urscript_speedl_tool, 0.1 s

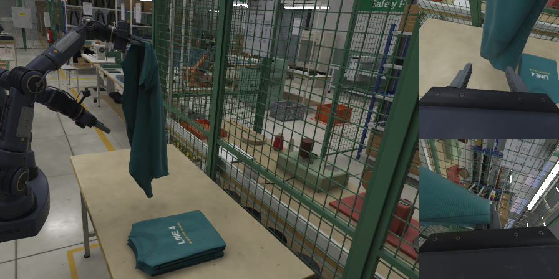R -253 112 1357, 95 19 26, 8 -93 36, 3. L -421 476 1313, 64 60 48, 60 0 -80, 68. Base. Camera 904, 3 35 94, 100 -8 0

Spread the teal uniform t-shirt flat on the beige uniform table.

speedl(in_tool([0.006, 0.002, -0.001, 0.00, 0.00, 0.00]), a=5) # right
rq_move(251) # right
speedl(in_tool([0.012, 0.020, 0.004, 0.11, 0.06, -0.09]), a=5) # left
rq_move(98) # left
set_base([0.000, 0.000, 0.00])
